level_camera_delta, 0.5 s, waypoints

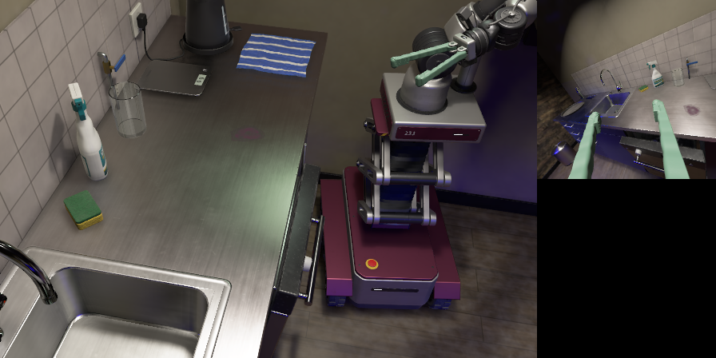R 332 680 1050, -91 24 -34, -31 18 93, 96. Camera 1940, 2 70 71, 100 -2 0

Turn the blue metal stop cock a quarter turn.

R317543582529508471500
